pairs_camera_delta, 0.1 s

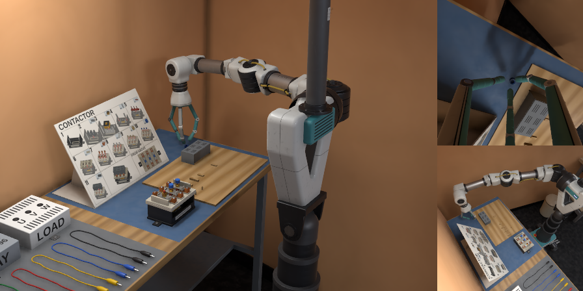R -135 -25 2492, 6 93 37, 82 17 -56, 28, tips 0 -20 199, 17 10 200, -18 11 200. Base. Camera 1886, 2 -91 -42

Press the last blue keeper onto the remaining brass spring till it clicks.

position x=+1 y=+14 z=+4 rotation rx=-0.1 ry=+0.5 rz=+0.2 grip=+1 thumb thumb_x=+0 thumb_y=+0 thumb_z=+0 index index_x=+0 index_y=+0 index_z=+0 middle middle_x=+0 middle_y=+0 middle_z=+0 | base forward=+0 left=+0 turn_left=+0.0
